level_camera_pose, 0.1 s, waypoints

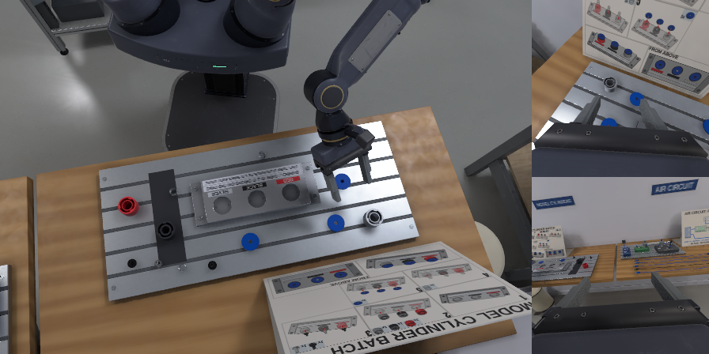R -646 601 587, 21 30 -93, -98 2 -22, 110. L 213 786 248, 36 72 -60, -86 0 -51, 70. Base. Camera 876, 4 95 32, 100 -4 0
R339650397521530407402502478110 L553696312536572440414500449070 B500500500

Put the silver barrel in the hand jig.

L565702303542572444420500440056
